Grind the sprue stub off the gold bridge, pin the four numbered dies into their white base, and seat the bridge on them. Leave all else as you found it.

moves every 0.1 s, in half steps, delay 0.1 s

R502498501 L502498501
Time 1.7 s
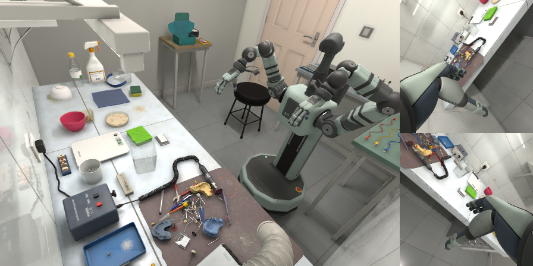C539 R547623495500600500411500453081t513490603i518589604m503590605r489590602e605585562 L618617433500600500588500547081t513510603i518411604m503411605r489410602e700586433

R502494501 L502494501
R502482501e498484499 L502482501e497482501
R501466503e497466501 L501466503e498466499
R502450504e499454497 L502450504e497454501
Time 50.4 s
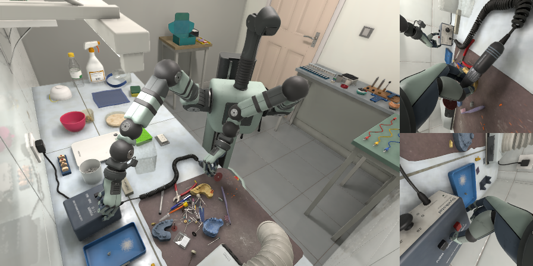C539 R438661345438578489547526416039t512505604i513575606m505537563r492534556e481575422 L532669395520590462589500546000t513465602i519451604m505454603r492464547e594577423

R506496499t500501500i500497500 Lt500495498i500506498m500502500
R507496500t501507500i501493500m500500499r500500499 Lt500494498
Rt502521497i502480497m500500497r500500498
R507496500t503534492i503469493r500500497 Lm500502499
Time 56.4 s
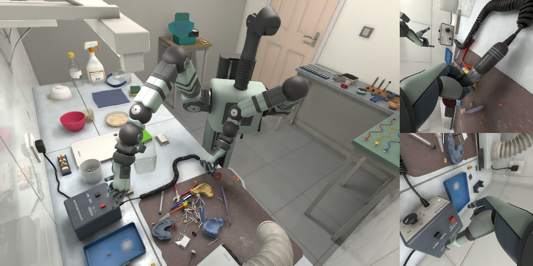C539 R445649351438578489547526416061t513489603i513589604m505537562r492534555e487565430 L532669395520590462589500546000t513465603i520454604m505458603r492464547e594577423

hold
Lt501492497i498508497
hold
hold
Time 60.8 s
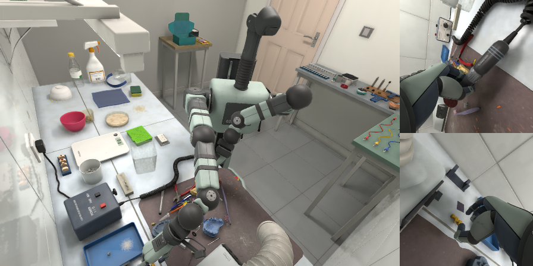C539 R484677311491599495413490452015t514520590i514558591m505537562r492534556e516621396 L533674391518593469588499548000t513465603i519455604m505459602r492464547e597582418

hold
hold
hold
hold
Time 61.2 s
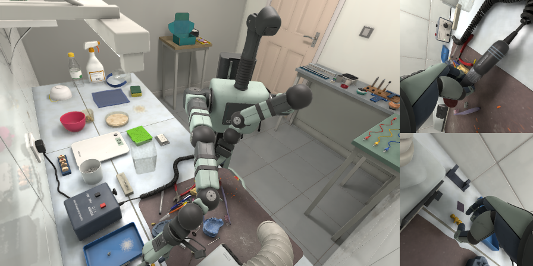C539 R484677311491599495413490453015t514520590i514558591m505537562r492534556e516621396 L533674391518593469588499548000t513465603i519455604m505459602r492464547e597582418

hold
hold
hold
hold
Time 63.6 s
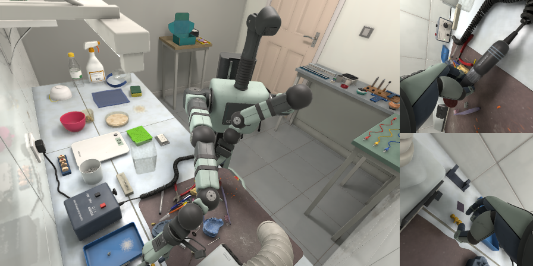C539 R484677311491599495413490453015t514520590i514558591m505537562r492534556e516621396 L533674391518593469588499548000t513465603i519455604m505459602r492464547e597582418

R499512504
R498528503
R498532503
R499524504
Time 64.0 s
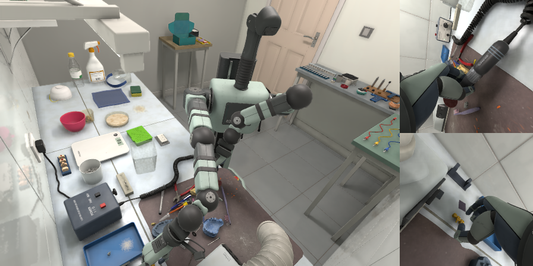C539 R484679311491599495413490452015t514520590i514558591m505537562r492534556e516623396 L533674391518593469588499548000t513465603i519455604m505459602r492464547e597582418

R501510506
hold
hold
hold
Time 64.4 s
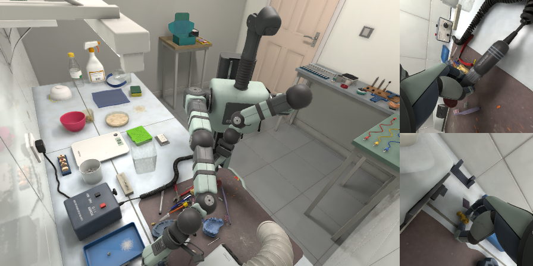C539 R484682310491599495413490453014t514521590i514558591m505537562r492534556e515626396 L533674392518593469588499548000t513465603i519455604m505459602r492464547e597582418

Rt500499501
hold
hold
R499502504t500502501i500497500
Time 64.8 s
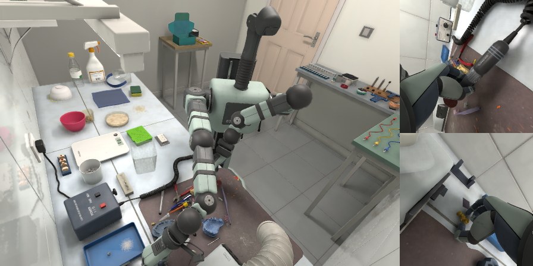C539 R484682310491599495413490453014t514521590i514558591m505537562r492534556e515626396 L533674391518593469588499548000t513465603i519455604m505459602r492464547e597582418

R498504506t501504500i501495500
hold
Ri501495500
Rt500503501i500495500
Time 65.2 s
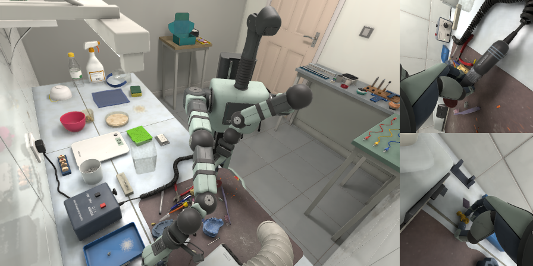C539 R484682311491599495413490452010t514523590i515554591m505537562r492534556e515626396 L533674392518593469588499548000t513465603i519455604m505459602r492464547e597582418

Ri500495500
Rt500502501i500495500
Rt500503500i501495500
Ri501495500
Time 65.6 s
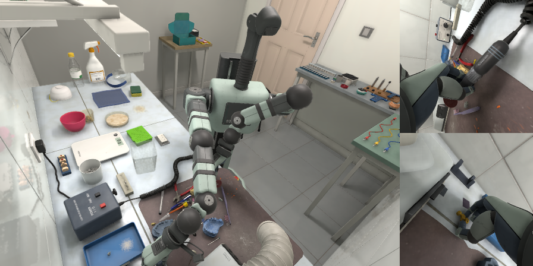C539 R484682311492599495413490453005t514526590i515550592m505537562r492534556e515626396 L533674391518593469588499548000t513465603i519455604m505459602r492464547e597582418

Rt500503501i501495500
Rt500499500i500499499
Rt500502499i500497498m500500498r500500498
Rt501504497i501495496m500500497
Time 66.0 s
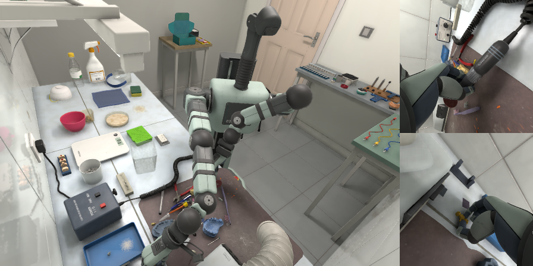C539 R484682310491599495413490453002t514527590i516546592m505537562r492534556e515626396 L533674391518593469588499548000t513465603i519455604m505459602r492464547e597582418

R501500506t501504498r500500497
R501490506502498501500t501506498i501494497m500500497 Lt499492497i499505498m499504498
R501476506500494500500m500500497r500500498
R503456509499480502500t500505499i500495498r500500498
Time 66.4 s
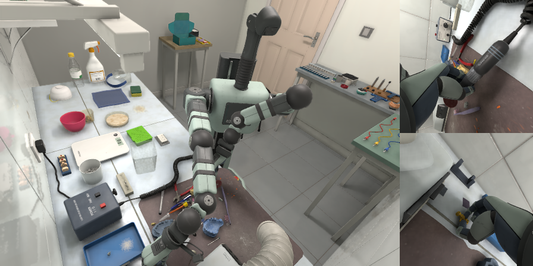C539 R483682311491600495413490452002t515527589i516545591m505537559r492534553e515625396 L533674391518593469588499548000t513465603i519455604m505459602r492464547e597582418

R510440517501466503500t500504499i500497499m500500497r500500498
R517428521501456503500t500503499r500500498
R517428521502452501500t500502499i500498499r500501498
R517430521502450501500r500501499
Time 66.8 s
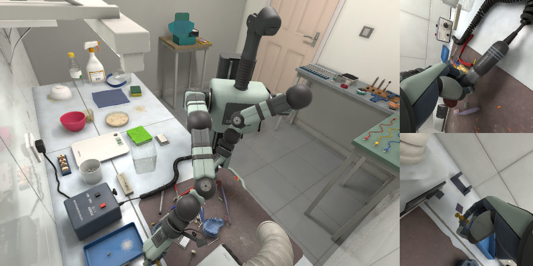C539 R485672312491599493425489435000t514528590i516544592m505537556r492534550e510603399 L533674391518593469588499548000t512465603i519455604m504459602r492464547e597582418

R517434521502450501500
R522440525502448501500m500500501 L502498501
R527450528502446501500
R532466534502446501500
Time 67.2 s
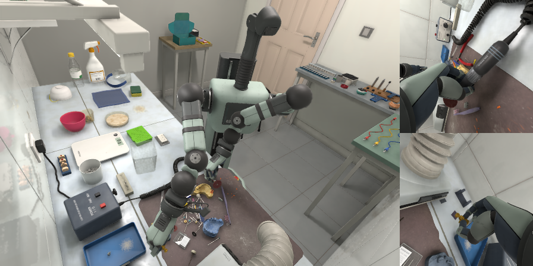C539 R488660316493599492449489415000t514528590i516544592m505537555r492535549e501584408 L532674391518593469588499548000t512465603i519455604m504459602r492464547e597582418

R536480539501444503500
R541492543499440502500e451474532
R544498545500440500500e452484528
R546500546502440501500t501503499e457490524
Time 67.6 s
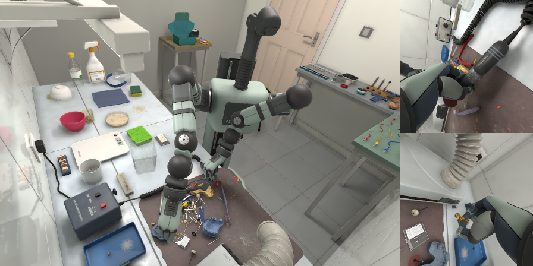C539 R497654324496599489493489401000t514528590i516544592m505537556r492535549e492575416 L533674391518593469588499548000t512465603i519455604m504459602r492464547e597582418

R546500546501440503500
R546500546499440502500
R546500546499440502500
R546500546501440503500
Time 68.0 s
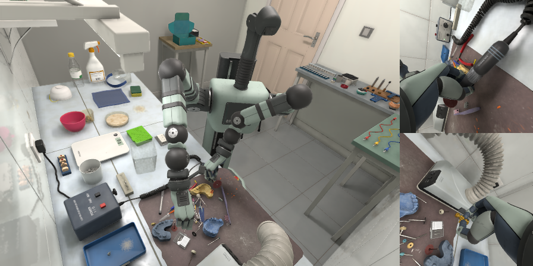C539 R506654333500599488535489407000t514528590i516544592m505537556r492535549e484573422 L533674391518593469588499548000t512465603i519455604m504459602r492464547e597582418

R546502546502438501500
R544502545500438500500
R544500545498440499500
R546500546497440501500
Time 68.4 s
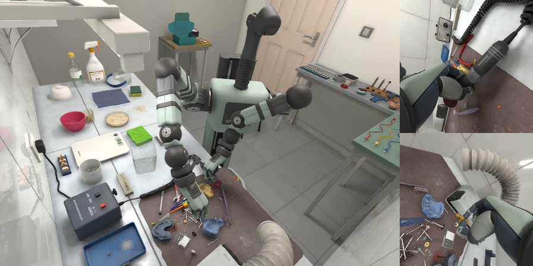C539 R516654342504599488572489431000t515528590i516544592m505537556r492535549e480574423 L533674391518593469588499548000t512465603i519455604m504459602r492464547e597582418

R546502546499440502500
R547502545499440502500r500500501
R547500545500440500500
R546500546498440499500i500499499
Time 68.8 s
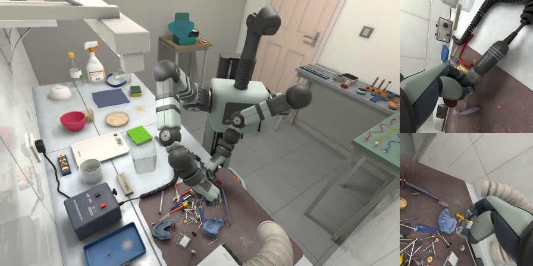C539 R525655351508599489594489468000t515528590i516544592m505537556r492535550e481575421 L533674391518593469588499548000t512465603i519455604m504459602r492464547e597582418

R546500546498440499500
R546502546500440500500
R547502545499440502500
R549502546497440501500
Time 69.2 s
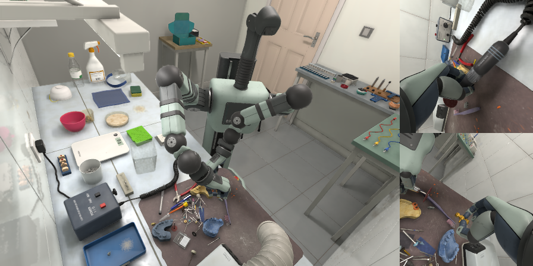C539 R535655360513599493599488511000t515528590i516545592m505537556r492535550e484578417 L532674391518593469588499548000t512465603i519455604m504459602r492464547e597582418

R548504547498442499500
R542516556500450500500
R537528562500462500500
R528534561500478500500
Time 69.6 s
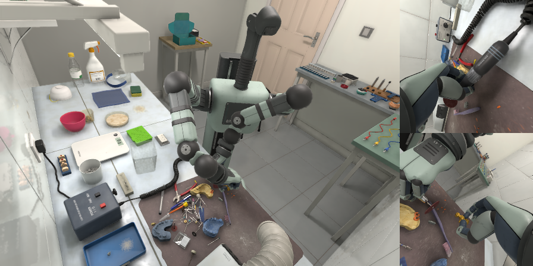C539 R544657370515599497586489549000t515528590i516545592m505537556r492535550e491580412 L533674391518593469588499548000t512465603i519455604m504459602r492464547e597582418

R520534552500490500500
R514530543500496500500
R509524536
R505514521
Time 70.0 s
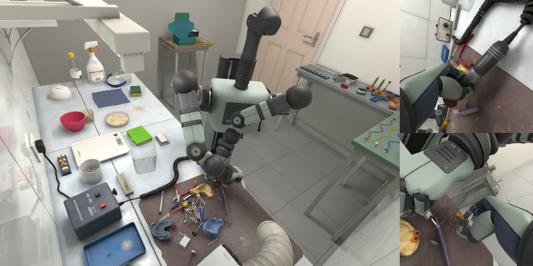C539 R548663379515599498580489558000t515528590i516545592m505537556r492535550e497578413 L533674391518593469588499548000t512465603i519455604m504459602r492464547e597582418

R503504509
hold
hold
hold
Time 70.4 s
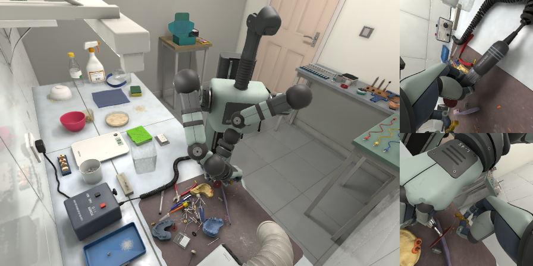C539 R549666383515599498580489558000t515528590i516545592m505537556r492535550e498577413 L533674391518593469588499548000t512465603i519455604m504459602r492464547e597582418

hold
R503500499
hold
R503500499
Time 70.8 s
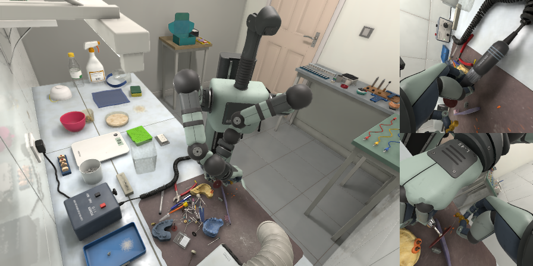C539 R549666383515599498580489558000t515528590i516545592m505537556r492535550e498578413 L533674391518593469588499548000t512465603i519455604m504459602r492464547e597582418

hold
hold
hold
hold
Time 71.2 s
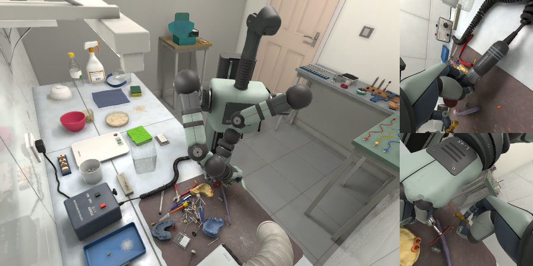C539 R549666382515599498580489558000t515528590i516545592m505537556r492535550e498578413 L533674391518593469588499548000t512465603i519455604m504459602r492464547e597582418

hold
hold
hold
hold
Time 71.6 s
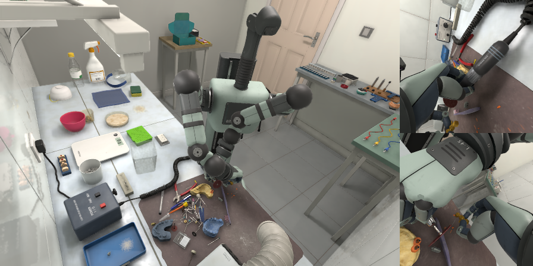C539 R549666382515599498580489558000t515528590i516545592m505537556r492535550e498578413 L533674391518593469588499548000t512465603i519455604m504459602r492464547e597582418

Lm500505497
hold
hold
hold
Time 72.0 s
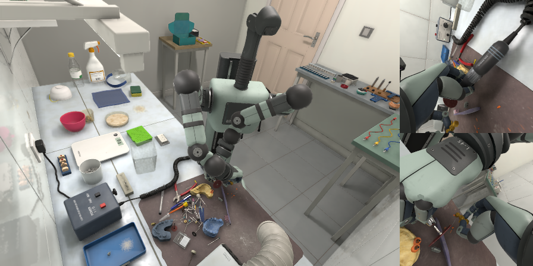C539 R549666382515599498580489558000t515528590i516545592m505537556r492535550e498578413 L533674391518593469588499548000t512465603i519455604m504460602r492464547e597582418

hold
hold
hold
hold
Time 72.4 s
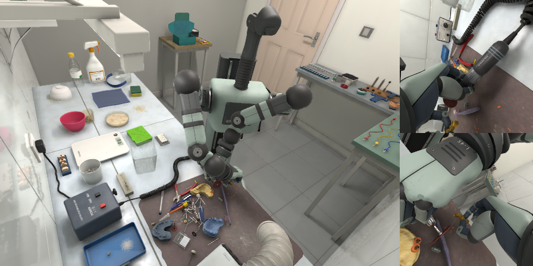C539 R549666382515599498580489558000t515528590i516545592m505537556r492535550e498578413 L533674391518593469588499548000t512465603i519455604m504460602r492464547e597582418

hold
hold
hold
hold
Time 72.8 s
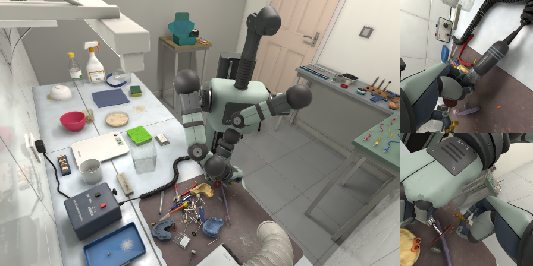C539 R549666382515599498580489558000t515528590i516545592m505537556r492535550e498578413 L533674391518593469588499548000t512465603i519455604m504460602r492464547e597582418

hold
hold
hold
hold
